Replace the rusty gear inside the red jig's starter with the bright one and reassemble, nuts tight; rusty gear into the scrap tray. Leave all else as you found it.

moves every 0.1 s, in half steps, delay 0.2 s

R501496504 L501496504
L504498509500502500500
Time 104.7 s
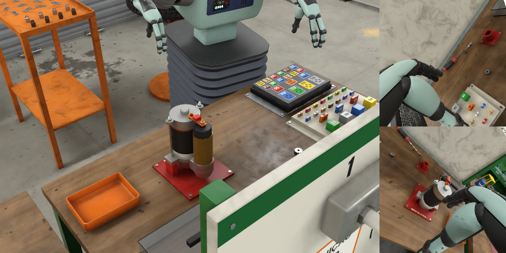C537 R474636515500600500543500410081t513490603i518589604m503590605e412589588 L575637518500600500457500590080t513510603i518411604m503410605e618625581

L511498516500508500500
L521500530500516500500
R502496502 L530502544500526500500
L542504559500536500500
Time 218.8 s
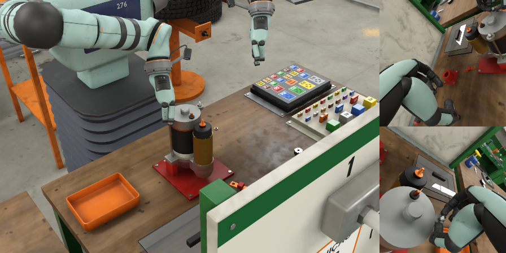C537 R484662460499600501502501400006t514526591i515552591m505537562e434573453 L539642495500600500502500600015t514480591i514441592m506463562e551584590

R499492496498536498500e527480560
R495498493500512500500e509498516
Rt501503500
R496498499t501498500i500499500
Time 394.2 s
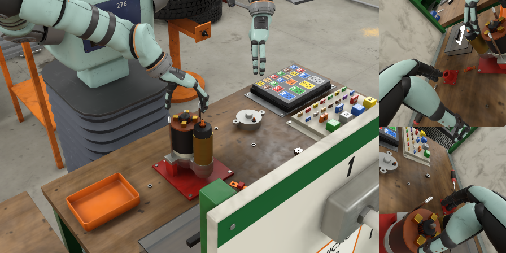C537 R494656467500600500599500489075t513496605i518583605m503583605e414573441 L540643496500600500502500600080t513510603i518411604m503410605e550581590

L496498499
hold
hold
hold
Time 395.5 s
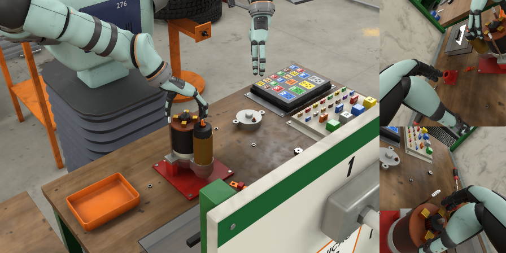C537 R494663467500600500599500489075t513496605i518583605m503583605e416579439 L539643496500600500502500600080t513510603i518411604m503410605e550581589

hold
Rt500502500i500498500m500497500
Rt500504500i500496500m500494500
Rt500504500i500496500
Rt500504500i500496500m500494501
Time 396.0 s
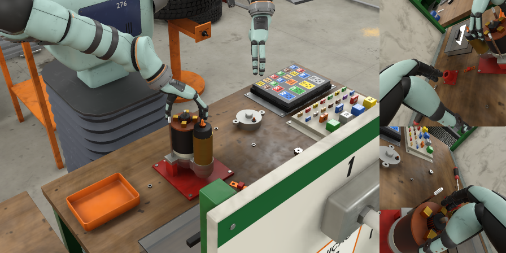C537 R494664467500600500599500489071t513498605i518581606m503581605e416579438 L539643496500600500502500600080t513510603i518411604m503410605e550581589

Rt500504500i500496500m500495501
Rt500504500i500496500m500495500
Rt500504500i500496500m500495500
Rt500504500i500496500m500495500
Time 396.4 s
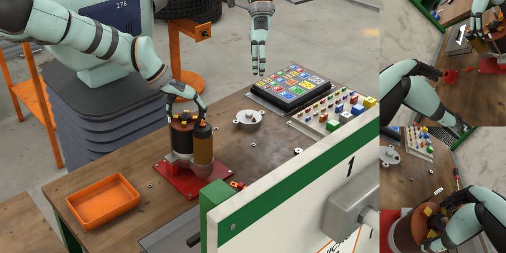C537 R494664467500600500599500489059t513503605i518575606m503574606e416579438 L539643496500600500502500600080t513510603i518411604m503410605e550581589

Rt500499500i500496500m500501500
Rt500503500i500499500m500499500
Rt500510500i500495500m500498499
Rt501518499i500492500m500494499
Ri500490500
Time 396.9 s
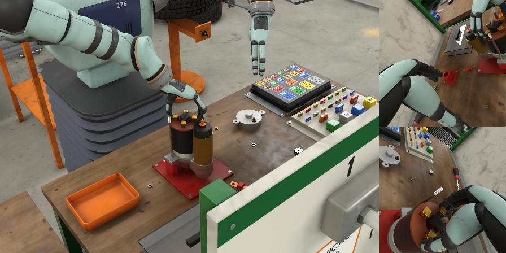C537 R494664467500600500599500489058t513503605i518574605m503573606e416579438 L539643496500600500502500600080t513510603i518411604m503410605e550581589

Rt501517499i499487500m501494500
Rt501517499i499485499
L498496502
Rt502517499
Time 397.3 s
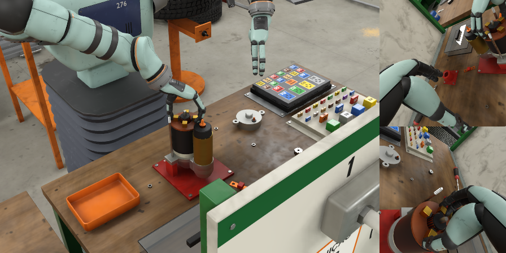C537 R494664467500600500599500489052t512506605i518574606m503567605e416579438 L539643496500600500502500600080t513510603i518411604m503410605e550581589

hold
hold
hold
R497496504
hold
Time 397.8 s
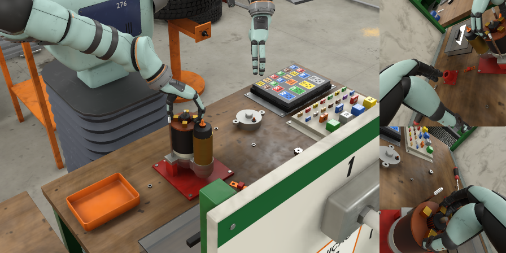C537 R494664467500600500599500489052t512506605i518574605m503567605e416579438 L539643496500600500502500600080t513510603i518411604m503410605e550581590

hold
R498498502
Rt503518499m500499500
R498496502
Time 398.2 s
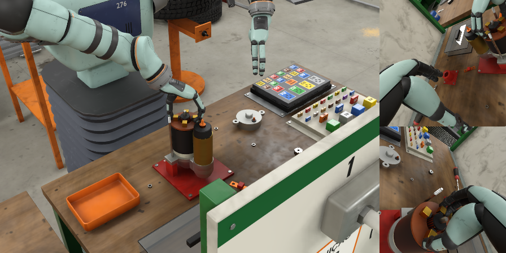C537 R494664467500600500599500489052t512506605i518574605m503567605e416579439 L539643496500600500502500600080t513510603i518411604m503410605e550581590

R498490502
R498478502
R498464502e495466517
R496450499e488456522
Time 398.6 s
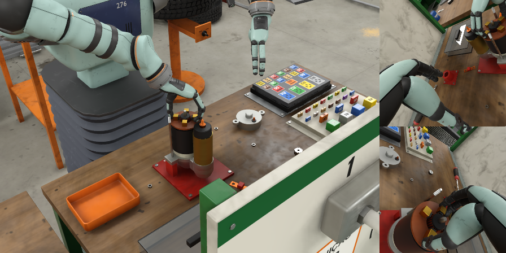C537 R494662467500600500599500489052t513506605i518574605m503567605e415578439 L539643496500600500502500600080t513510603i518411604m503410605e550581590

R495438495e477454522
R490442480500494500500e467468512
R482456458500486500500
R472476436500480500500
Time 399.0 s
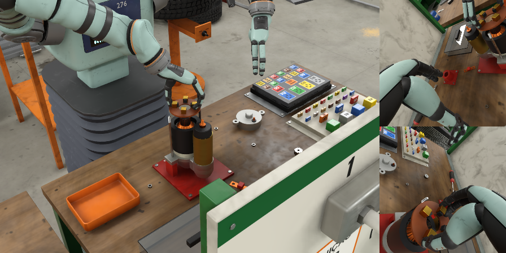C537 R493651465500600500600500491052t513506605i518574605m503567605e410569443 L539643496500600500502500600080t513510603i518411604m503410605e550581590

R463498418500476500500
R461522415500474500500
R466542424498474500500
R471562438498478500500
